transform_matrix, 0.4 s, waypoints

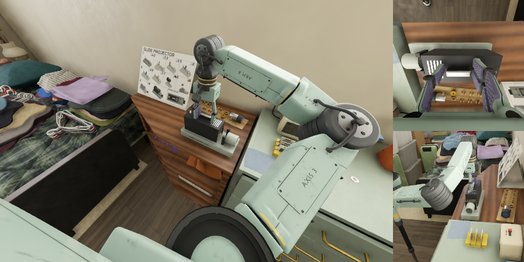R 648 141 962, 0 0 -100, 20 98 0, 60. Camera 231 27 1320, 65 24 -72, 34 -94 0
matrix: -0.980 0.200 -0.002 0.648 0.200 0.980 0.002 0.141 0.002 0.002 -1.000 0.962; gripper: 0.060

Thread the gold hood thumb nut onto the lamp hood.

matrix: -0.981 0.192 -0.003 0.671 0.192 0.981 0.002 0.133 0.003 0.002 -1.000 0.996; gripper: 0.040
